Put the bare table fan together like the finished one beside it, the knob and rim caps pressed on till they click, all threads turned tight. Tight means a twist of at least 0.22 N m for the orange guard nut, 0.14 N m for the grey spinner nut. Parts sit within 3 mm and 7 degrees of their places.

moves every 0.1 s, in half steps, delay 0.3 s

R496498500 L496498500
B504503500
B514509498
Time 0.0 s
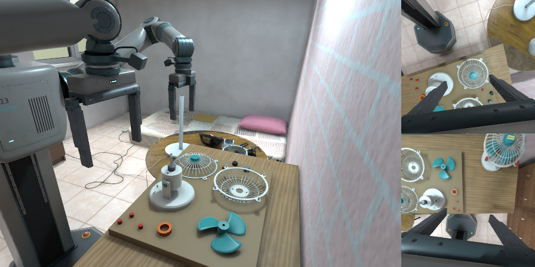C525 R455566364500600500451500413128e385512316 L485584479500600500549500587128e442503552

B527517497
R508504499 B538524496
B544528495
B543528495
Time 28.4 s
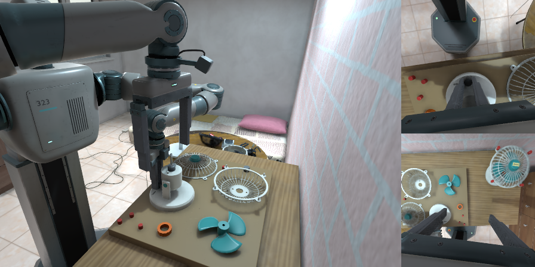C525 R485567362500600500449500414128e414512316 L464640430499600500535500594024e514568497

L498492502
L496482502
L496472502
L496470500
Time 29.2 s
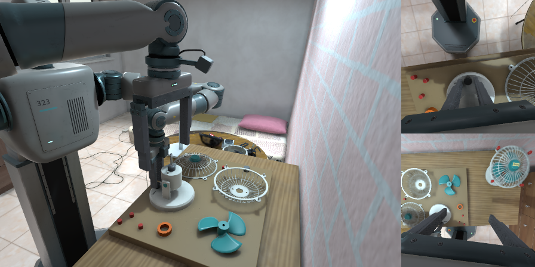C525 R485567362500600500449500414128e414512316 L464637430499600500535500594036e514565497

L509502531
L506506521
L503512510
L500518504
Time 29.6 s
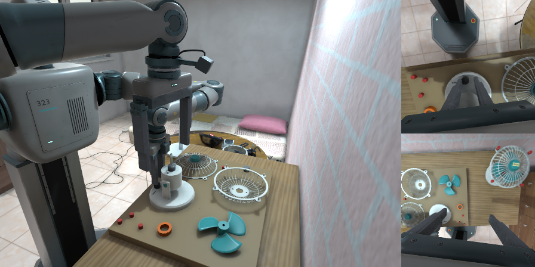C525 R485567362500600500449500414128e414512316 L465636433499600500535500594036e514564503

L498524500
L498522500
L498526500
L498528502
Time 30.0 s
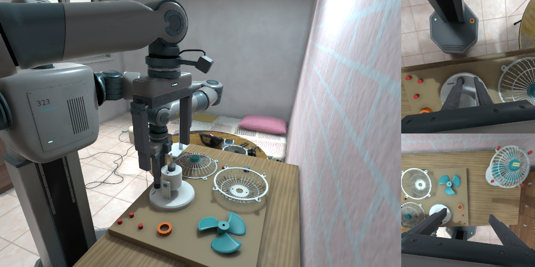C525 R485567362500600500449500414128e414512316 L466638435499600500535500594036e513566505

L498524502
L498504502
L498486502504500498500
L496482502
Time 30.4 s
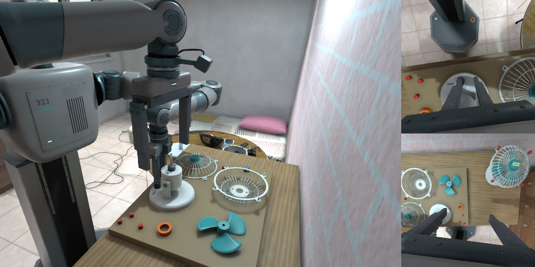C525 R485567362500600500449500414128e414512316 L466638435499600498535502594036e513566507

L496482500
hold
hold
hold
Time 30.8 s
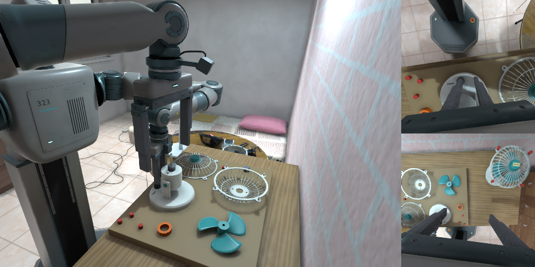C525 R485567362500600500449500414128e414512316 L466637435500600500535500594036e513565505

hold
L498484500500500500503
L498466500
L498438500
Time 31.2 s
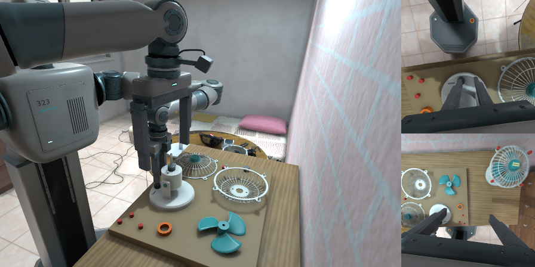C525 R485567362500600500449500414128e414512316 L466636435500600500535500594036e513565505

Re504506500 L500412500500504500500e502434502
L506386501500524500500
L518370504500548500500
L541376509500572500500
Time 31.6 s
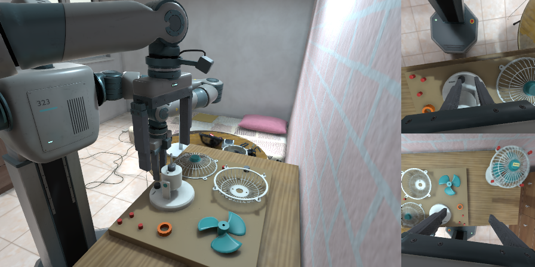C525 R485567362500600500449500414128e414512316 L466630435500600500535500594039e514559505

L567394514500586500500
L592434521502594500500
L608474522502596500500
L614510525500598500500
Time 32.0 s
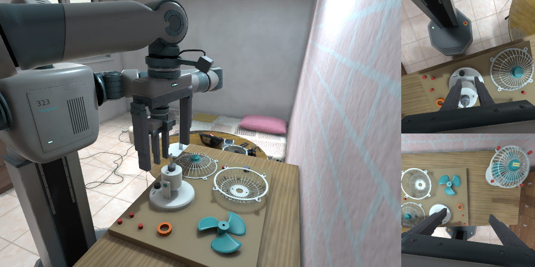C525 R485567362500600500449500414128e414512316 L470610436500600500559500581039e512546510

L616534525500600498500
L616548525500602498500e486542549
L616556525500602498500e488536539
L618564526500600498500
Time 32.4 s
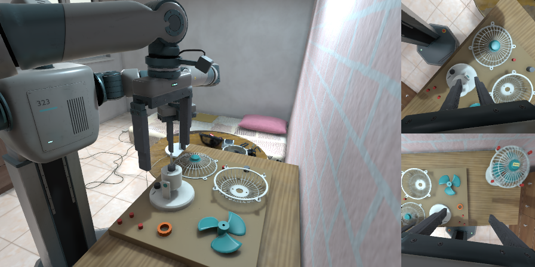C525 R485567362500600500449500414128e414512316 L487606439499600500592501539039e510550521

L618568526498594498500
L610568523498580496500
L594564519498564496500
L569556514500544496500
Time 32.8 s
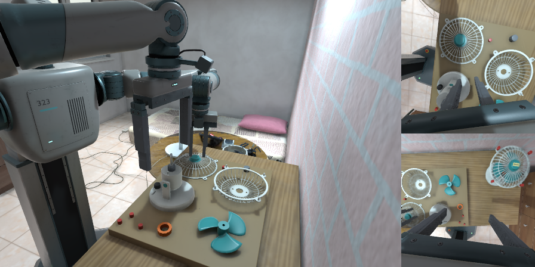C525 R485567362500600500449500414128e414512316 L506615443498600500599502484039e507556528

L543548509
L520534504
L508522501
hold
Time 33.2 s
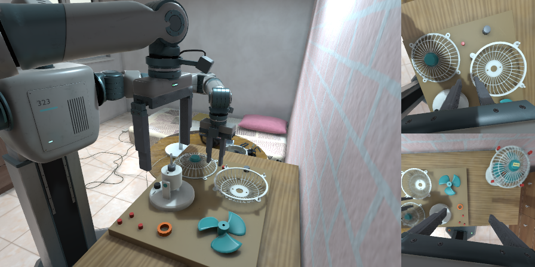C525 R485567362500600500449500414128e414512316 L521625446499600500587501451039e507561530

hold
hold
hold
hold
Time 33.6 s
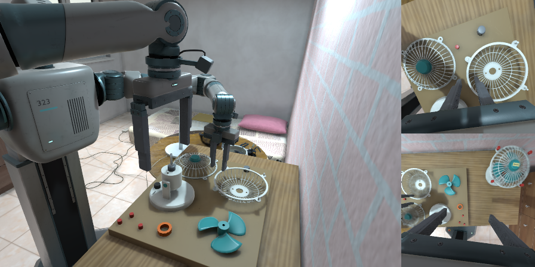C525 R485567362500600500449500414128e414512316 L523629446499600500586501449039e507562530

hold
hold
L496496500
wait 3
L496516502500500500487
L496532502
L496544504
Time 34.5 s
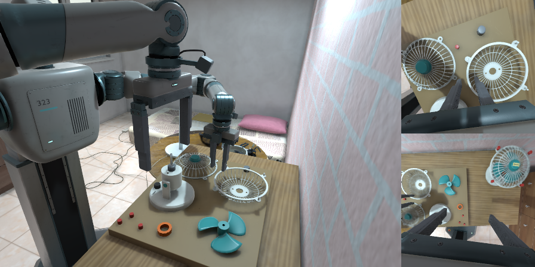C525 R485567362500600500449500414128e414512316 L523629446500600500586500449039e507562530

L496542502
L496532500
L498518500
L498508500
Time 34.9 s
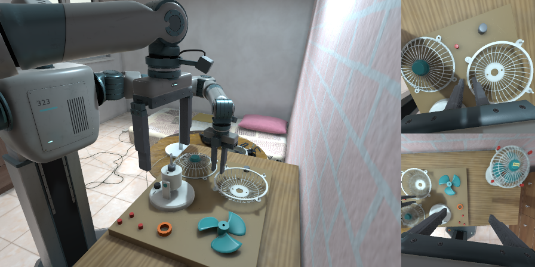C525 R485567362500600500449500414128e414512316 L523635447499600500586501449026e506565530

hold
hold
hold
hold
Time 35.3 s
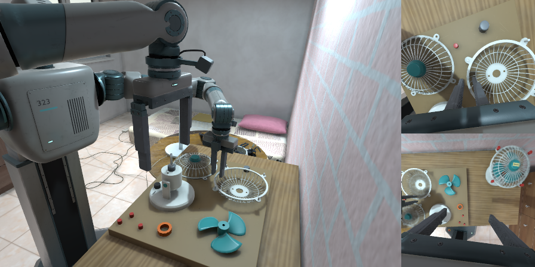C525 R485567362500600500449500414128e414512316 L523637447500600500586501449026e506566530

L496498500500500500474
hold
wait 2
L496488498
L498474498
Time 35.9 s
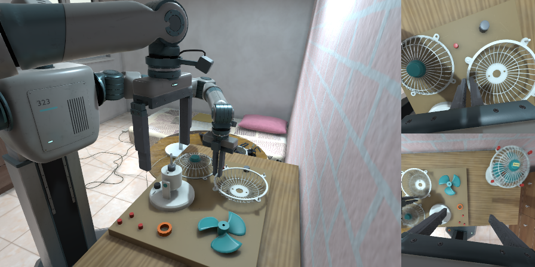C525 R485567362500600500449500414128e414512316 L523638447500600500586501449006e506566530

L496446498500508500500
L494416499500518498500e504460496
L486386498500538498500
L472364499500562498500
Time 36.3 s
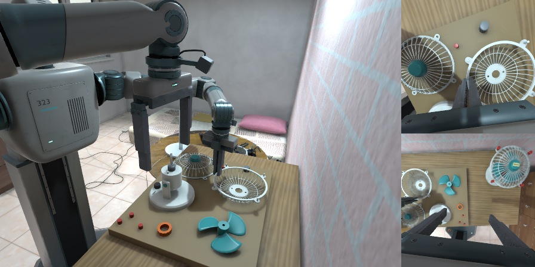C525 R485567362500600500449500414128e414512316 L523635447499600500586501449006e506565530

L460354497500584500500
L448354498500600500500
L438362499500608500500e501440490
L432368498500612500500
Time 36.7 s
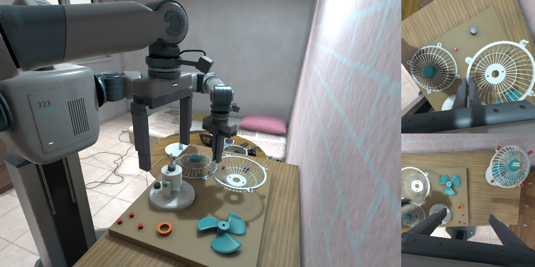C525 R485567362500600500449500414128e414513317 L520615447500600500567500426006e507556530

L422372499500614500500e500432484
L414374498500612500500e496420483
L410396498500604500500e491418489
L408434498500588502500e493440489
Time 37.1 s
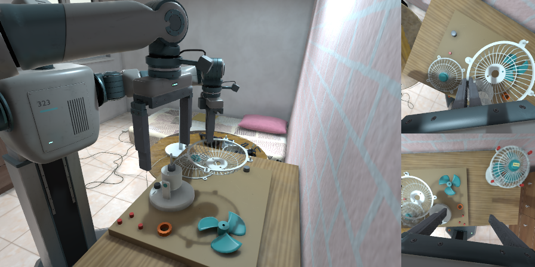C525 R485567362500600500449500414128e414512316 L509593446500600500512500401006e507546529

L424480497500568502500e497470492
L450518498500546502500
L476538499500528502500
L490538501
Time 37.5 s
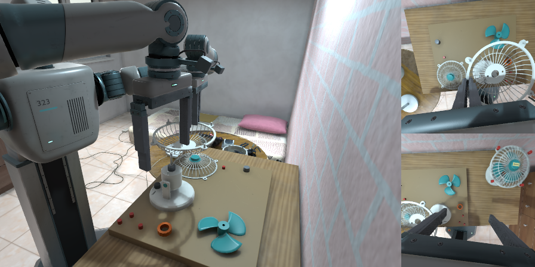C525 R485567362500600500449500414128e414512316 L496580446501600500460500408006e505535527

L494528499
L496516500
hold
hold
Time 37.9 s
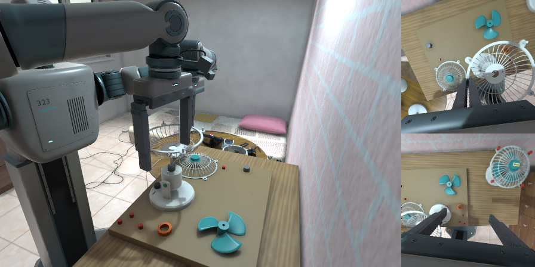C525 R485567362500600500449500414128e414512316 L493586446500600500449500414006e506538528

hold
hold
hold
hold
hold
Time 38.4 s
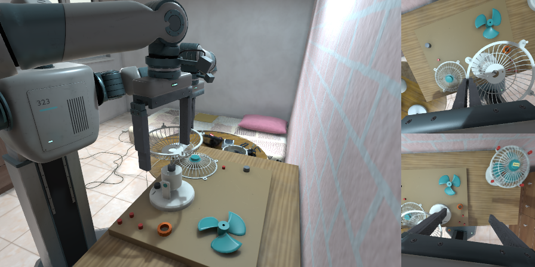C525 R485567362500600500449500414128e414512316 L493587446500600500449500414006e506539528

hold
L490512497496498502500
L486528496494496503500
L486546496492496503500
L490556497494496503500
L492556497
L494546497
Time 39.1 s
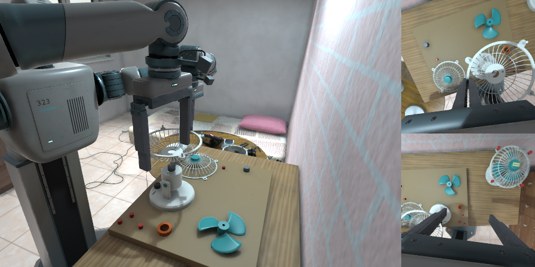C525 R485567362500600500449500414128e414512316 L492591446499600498450497413006e506541530

L496532498
L496520500
hold
hold
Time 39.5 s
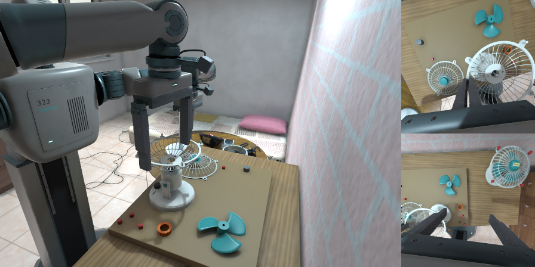C525 R485567362500600500449500414128e414512316 L491600446498600496451495413006e506546531

hold
hold
hold
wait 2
L498502500
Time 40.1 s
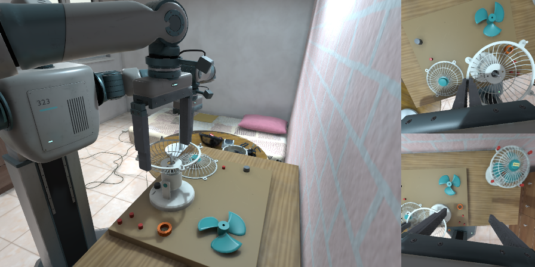C525 R485567362500600500449500414128e414512316 L491601446498600496451495413006e506547531

L500508500
L498512500
L498514500
L496514500e500504500
L496516500e500504502
L498516498
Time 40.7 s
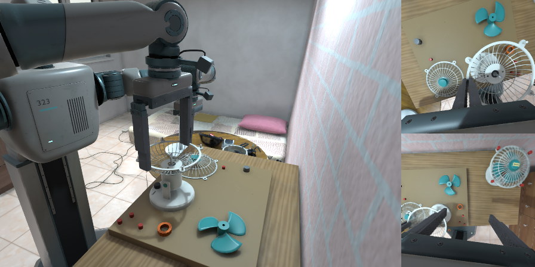C525 R485567362500600500449500414128e414512316 L492603446498600496451495413006e506548531

L498516498
L498514500
L496510500
L496506500
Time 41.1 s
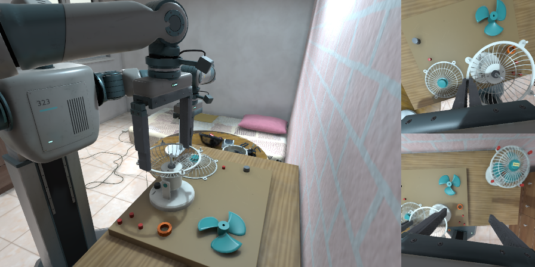C525 R485567362500600500449500414128e414512316 L492606446498600496451495413006e506548532

hold
hold
hold
R496512504500502500460 L498498500500500498540
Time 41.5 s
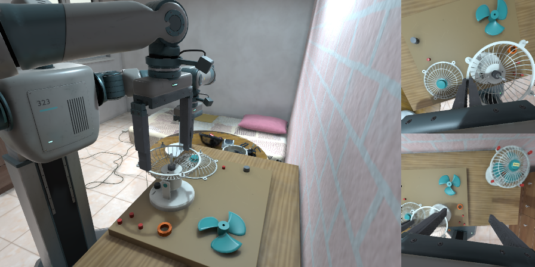C525 R485567362500600500449500414128e414512316 L491608446497600496451495413006e505549532

R493528507500506500460
R490556515500514500460
R487580523500520500474 L498494500
R484606532500530500500e515540492 L498482500
R484624538500538498500e519546494 L500466500
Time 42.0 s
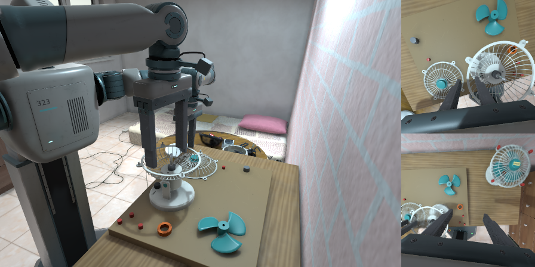C525 R485569363500600500447500415088e415514316 L492608446498600496451495413046e505549532

R481636542500544498500e523550497 L517448506500492500500
R481642542500548498500e526556499 L542440517500480500500
R481644542502550500500e532562504 L581462529502458500500
R481644542502550500500e535568508 L610498543502438500500
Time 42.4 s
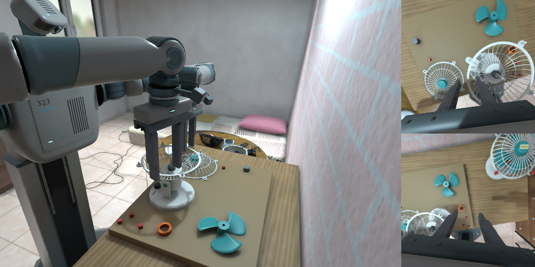C525 R483587368500600499433500425062e417520315 L492605446498600496451495413046e505547532

R483644542502548500500e535570510 L627534549504420498500
R483642540500544500500e537574514 L631556553504408498500
R484628534500536498500e532566516 L629568553504402498500
R485610526500528498500 L627572551504398498500
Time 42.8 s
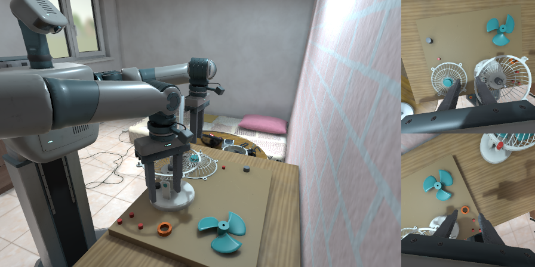C525 R481610375500600500415500447062e423530316 L505600451498600496474496404046e502547538

R488582519500518498500 L625576551504396498500
R493560511 L625576551504396498500
R495538506 L627580551504400498500
R496522502 L623582550502406498500e514528480
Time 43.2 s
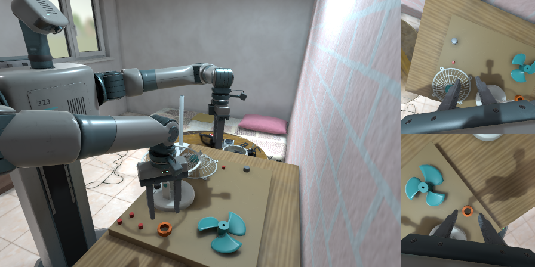C525 R479631381500600499406500465062e427540318 L526611459499600498527498404046e501552541

L612578545502422498500e513522477
L592572539502438498500
L566562526502460498500
L543550515
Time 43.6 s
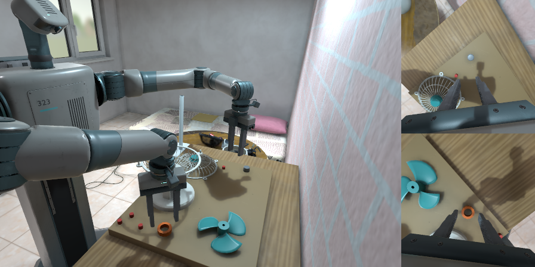C525 R478638382500600499406500467062e428543318 L547624467499600499574500432046e502557539

L521534506
L508520503
hold
L498502500
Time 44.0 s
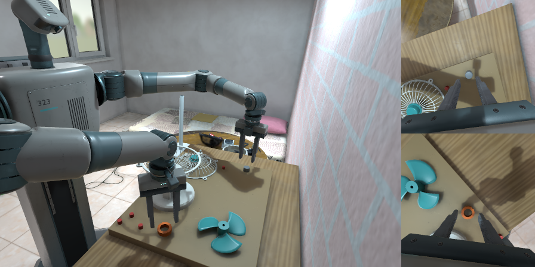C525 R478638382500600500406500467062e428543318 L558634471499600500587501451046e504560536

hold
hold
hold
hold
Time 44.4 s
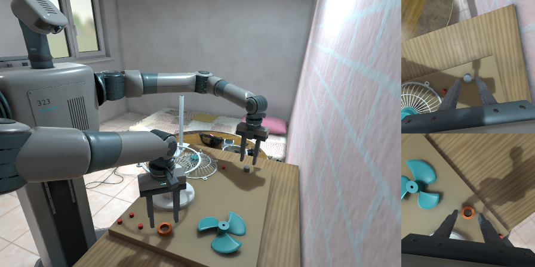C525 R478638382500600500406500467062e428543318 L559636471500600500587500451046e504560536

hold
hold
R496498500
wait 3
R496512502
R496526504
R496536504
R498536502
